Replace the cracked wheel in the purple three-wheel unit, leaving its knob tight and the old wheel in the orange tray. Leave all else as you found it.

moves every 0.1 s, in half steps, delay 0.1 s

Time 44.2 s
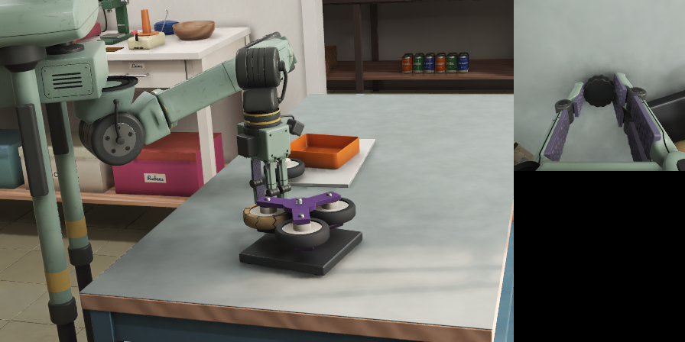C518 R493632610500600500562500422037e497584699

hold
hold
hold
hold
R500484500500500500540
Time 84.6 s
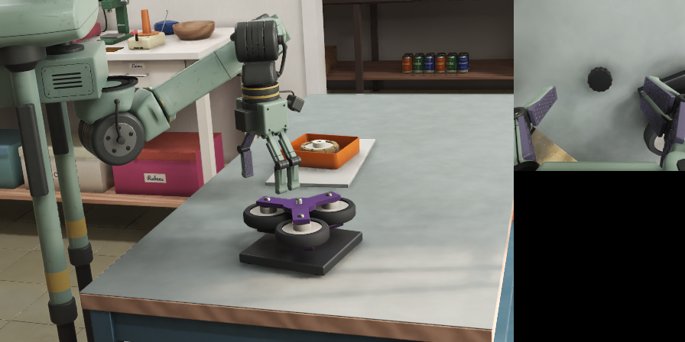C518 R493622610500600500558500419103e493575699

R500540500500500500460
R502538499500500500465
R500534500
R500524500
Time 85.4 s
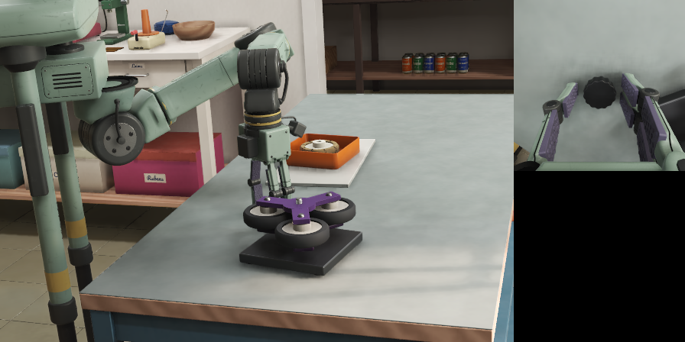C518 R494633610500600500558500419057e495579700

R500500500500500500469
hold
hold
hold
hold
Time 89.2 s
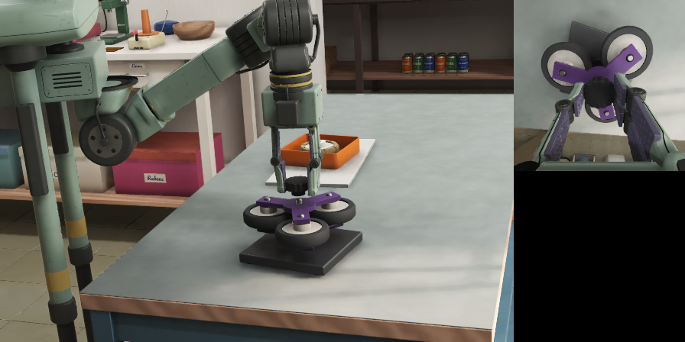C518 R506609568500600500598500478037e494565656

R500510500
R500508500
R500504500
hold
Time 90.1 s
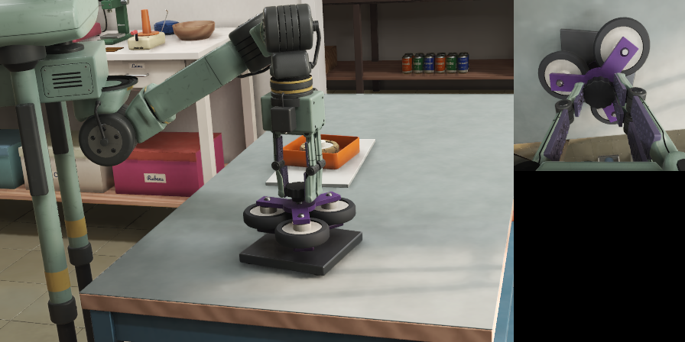C518 R506610568500600500579500439037e496569655

R500504500500608500500
R500504500500610500500
R500504500500610500500
R500504500500612500500
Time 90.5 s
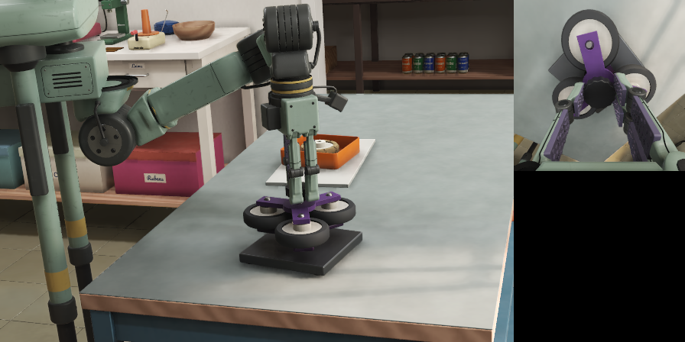C518 R506610567500600500509500400037e498575654

R498504501500610500500
R498504501500612500500
R498504501500610500500
R498504501500612500500e502504499
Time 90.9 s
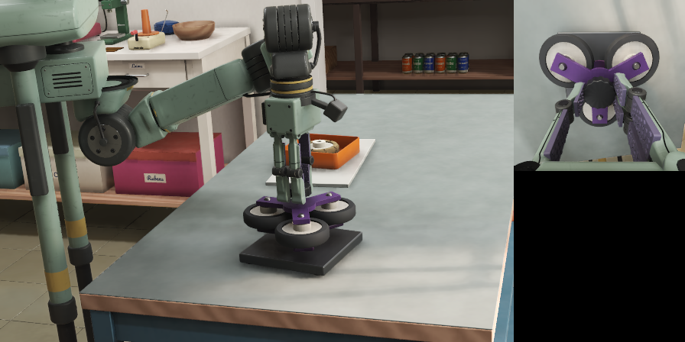C518 R506610567500600500433500426037e500579653

R498504501500610500500
R498504501500610500500e502504499
R498504501500610500500e498492501
R498504501500612500500
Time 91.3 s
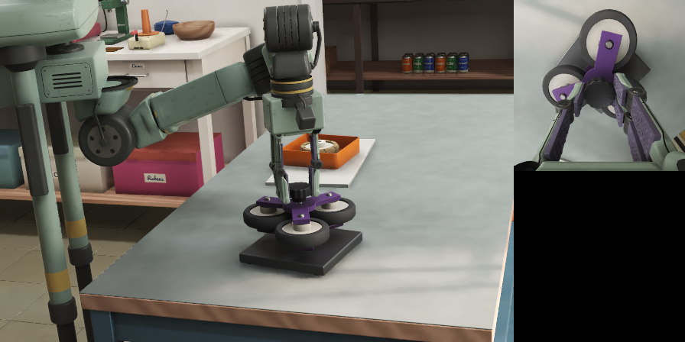C518 R506610567500600500400500499037e499579653

R498504501500610500500
R500504500500612500500e500500500
R500504500500612500500
R500504500500612500500
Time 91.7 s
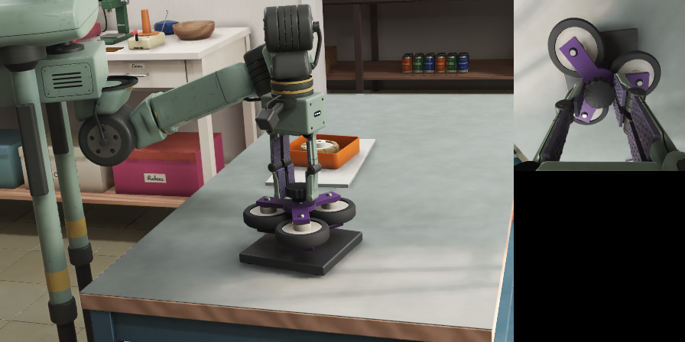C518 R506610567500600500432500573037e500579652

R500504500500610500500e500496503
R500504500500608500500e497488505
R500504500500610500500
R500504500500608500500e500500503
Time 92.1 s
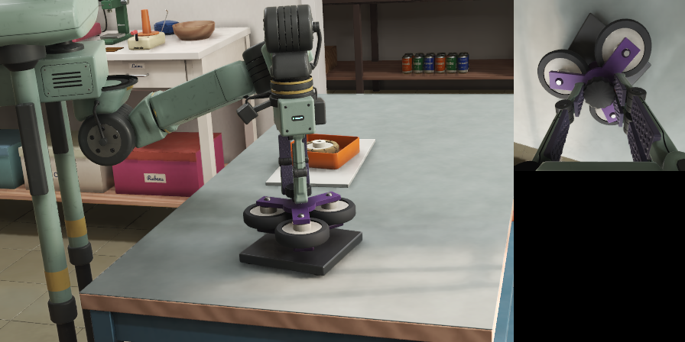C518 R506611567500600500508500600037e500579652

R500504500500610500500e498494504
R500504500500610500500
R500504500500610500500
R500504500500604500500
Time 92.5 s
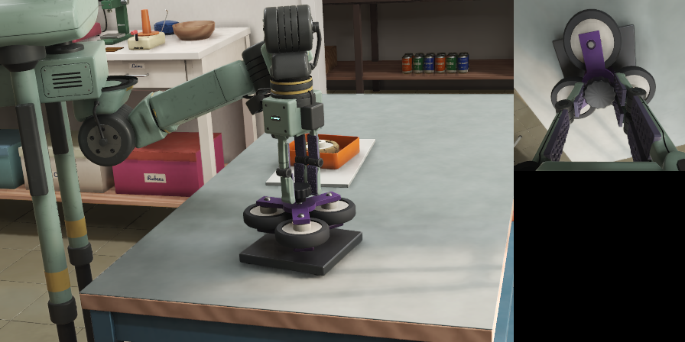C518 R506611567500600500579500562037e500580652

R500504500500564500500
R500504500500522500500
hold
hold
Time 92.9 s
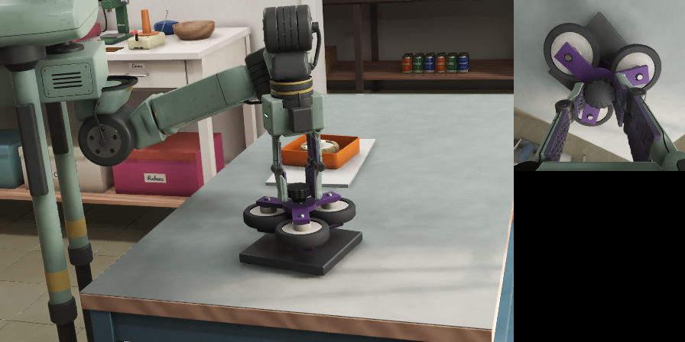C518 R506611568500600500596500526037e500582652

R500500500500500500500
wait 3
R500500500500500500512
hold
hold
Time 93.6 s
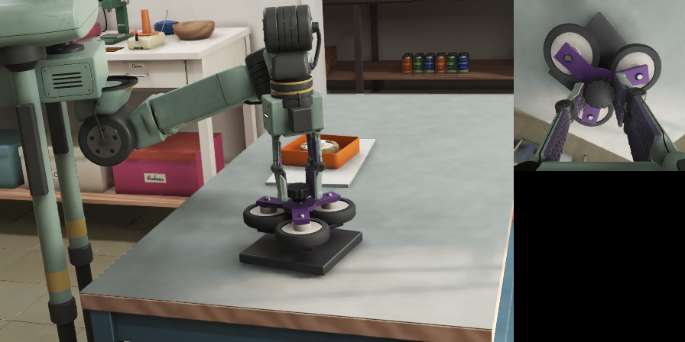C518 R506611568500600500597500526041e500582652

hold
R500500500500496500500
R500500500500462500500
R500502500500418500500
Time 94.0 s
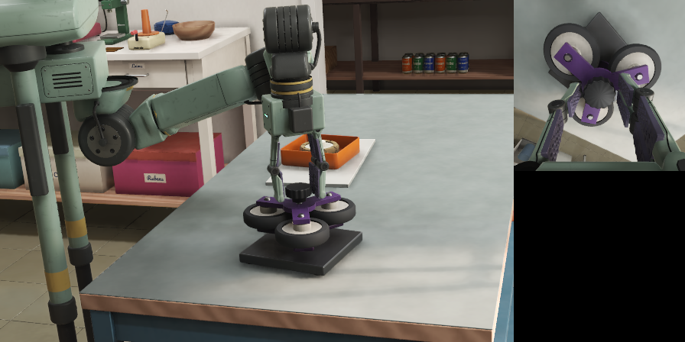C518 R506611568500600500593500538049e500581652

R500500500500396500500
R500498500500394500500
R500500500500394500500
R500500500499392498500
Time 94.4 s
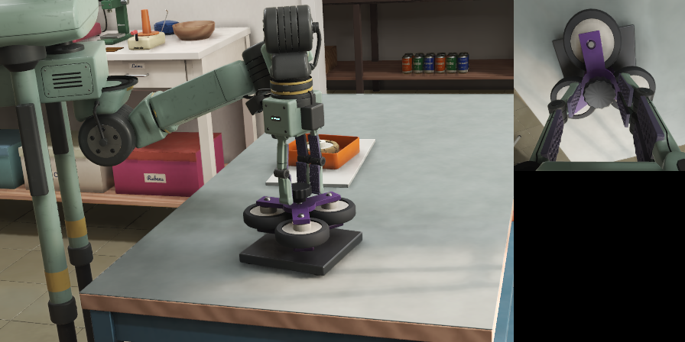C518 R506611568500600501548499588049e499577653

R500500500500390500500
R500498500500390500500
R500500500500392500500
R500500500499390498500
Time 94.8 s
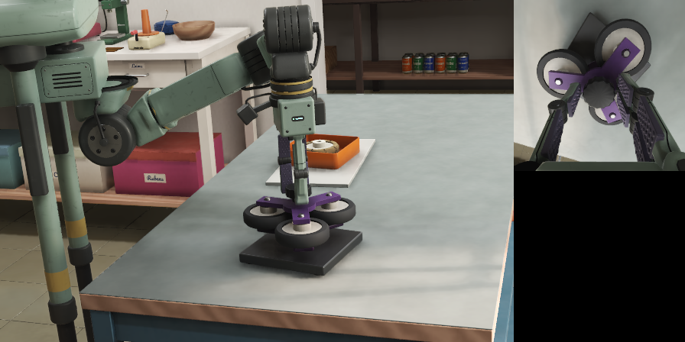C518 R506611567500600501467499594049e497572654

R500500500499390498500
R500500500498394501500e497492503
R500500500498392501500e500498500
R501500502500390500500e503506500
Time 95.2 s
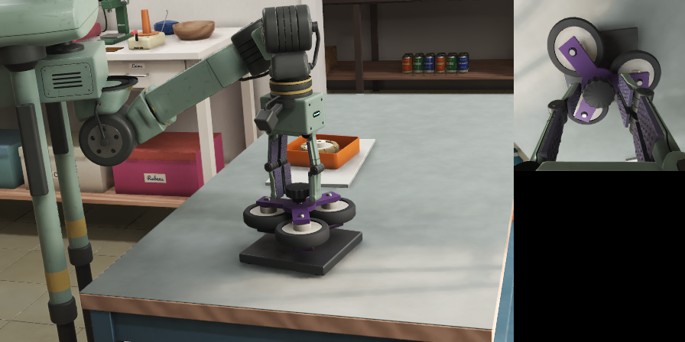C518 R506611567500600500405500530049e496569655

R500498500500390500500
R500500500500390500500e500500500
R500500500500392500500e503506497
R500502500500392500500
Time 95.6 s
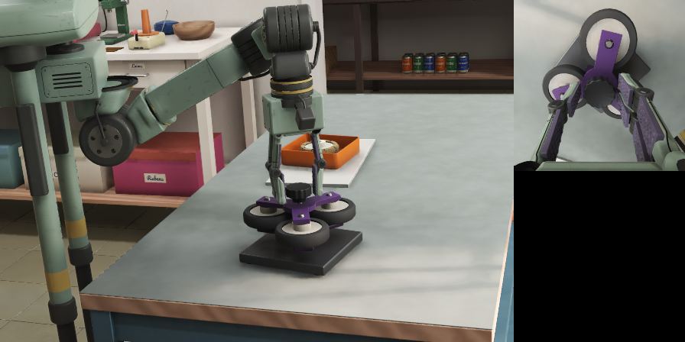C518 R506611567500600500414500450049e496570655

R500500500500392500500e502502499
R500498500500390500500
R500502500500392500500e503506497
R500500500500390500500e503506497
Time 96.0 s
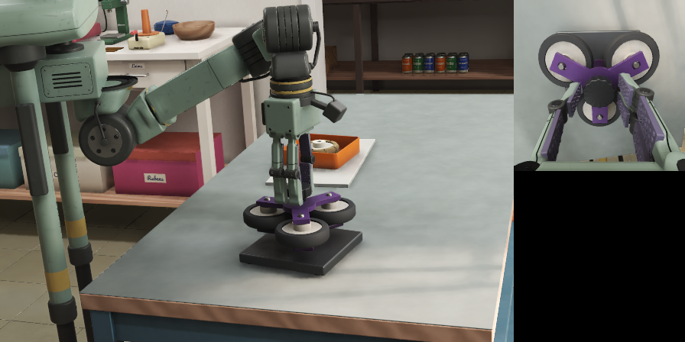C518 R506611567500600500469500405049e496570655

R500500500500392500500
R500500500500392500500e500500500
R500500500500390500500
R500502500500392500500e502504499
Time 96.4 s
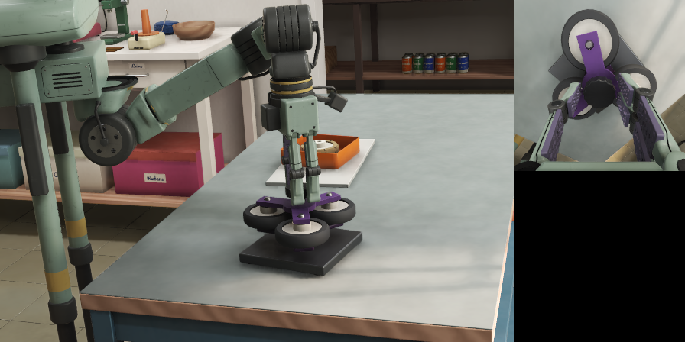C518 R506611567500600500557500418049e496569655

R500498500500390500500e502502499
R500500500500396500500
R501500502500428500500
R500500500500472500500
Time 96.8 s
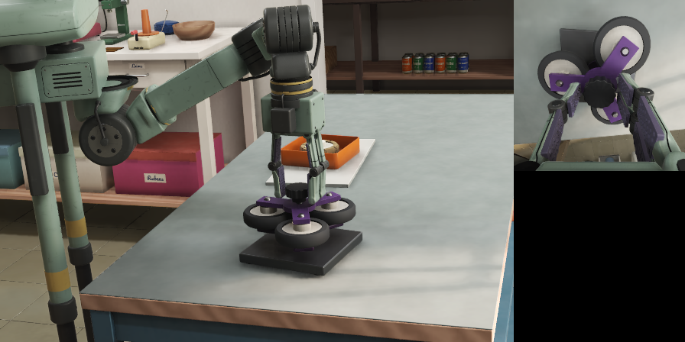C518 R506611567500600500596500471049e495567655

hold
R500500500500500500500
hold
R500500500500500500477
hold
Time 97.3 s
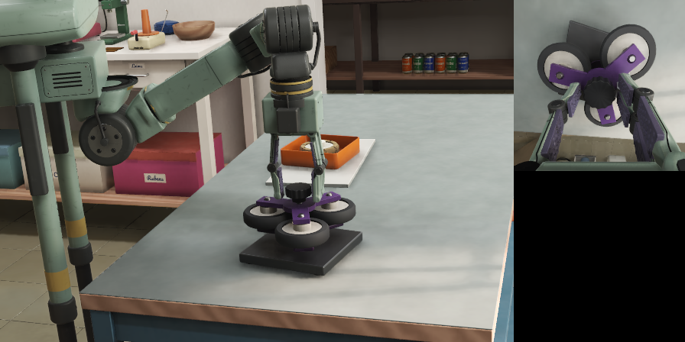C518 R506611568500600500597500477049e495567655

hold
hold
hold
hold
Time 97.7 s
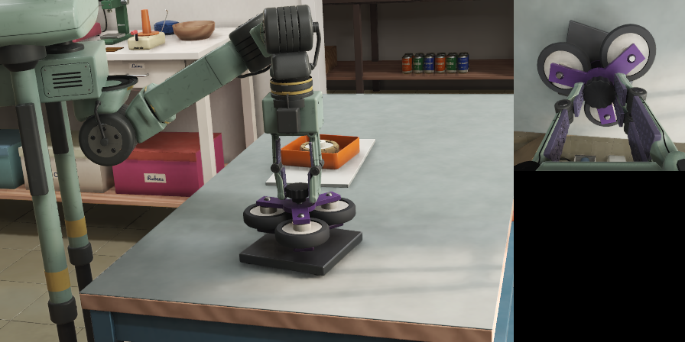C518 R506611567500600500597500477037e495567655

hold
hold
R500500500500504500500
R500500500500538500500
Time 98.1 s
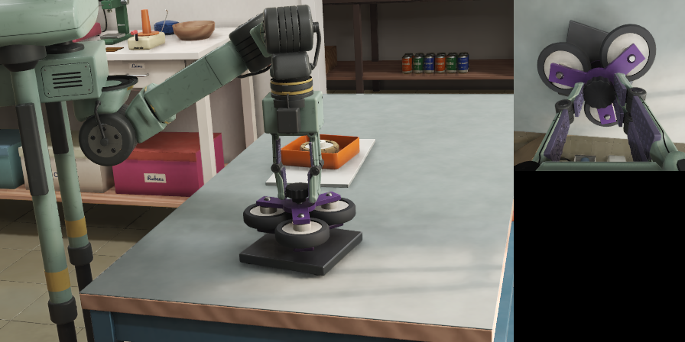C518 R506611567500600500597500476037e495567655

R500500500500582500500
R500500500500604500500
R500500500500606500500
R500500500500612500500e513532494
